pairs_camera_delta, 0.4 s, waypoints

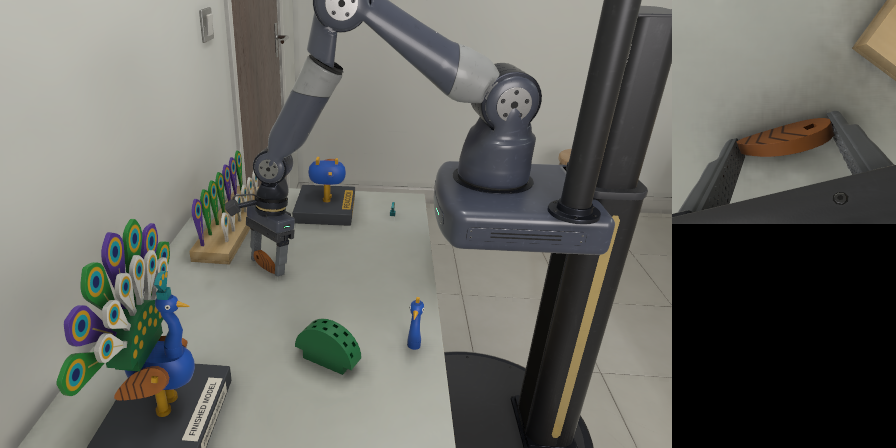R -150 84 1174, -10 92 38, -69 -34 64, 76. Base. Camera 1392, 0 -89 -46

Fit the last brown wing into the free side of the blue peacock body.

position x=+10 y=-44 z=-4 rotation rx=-2.3 ry=+12.3 rz=+3.2 grip=-9 | base forward=+0 left=+0 turn_left=+0.0
